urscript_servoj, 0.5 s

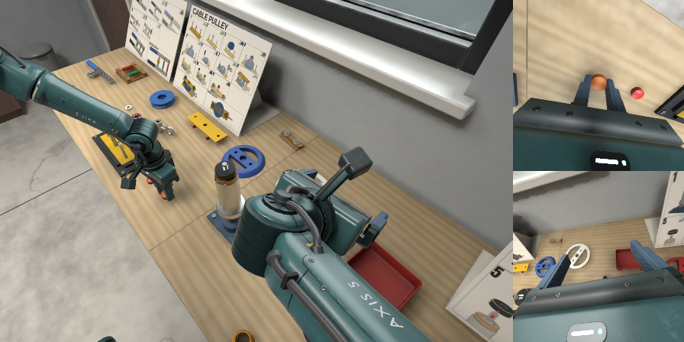R joints 100 57 -115 126 24 -67 -83, 526 -230 292, 83 -6 -56, -8 -100 -2, 110. L joints 79 33 -123 81 -94 51 -128, 467 215 14, 0 0 -100, 1 100 0, 26. Torso joints 482. Base. Camera 242 -299 654, 51 42 -75, 61 -79 -3
servoj([1.7389, 0.9913, -2.0154, 2.2003, 0.4257, -1.1619, -1.4514]) # right
rq_move(0) # right
servoj([1.3787, 0.5764, -2.1447, 1.4140, -1.6493, 0.8861, -2.2350]) # left
rq_move(194) # left
set_torso([0.482])
set_base([0.000, 0.000, 0.0000])

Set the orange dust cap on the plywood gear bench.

servoj([1.7397, 0.9915, -2.0151, 2.2004, 0.4267, -1.1619, -1.4519]) # right
servoj([1.3788, 0.5762, -2.1448, 1.4138, -1.6494, 0.8861, -2.2341]) # left
rq_move(157) # left
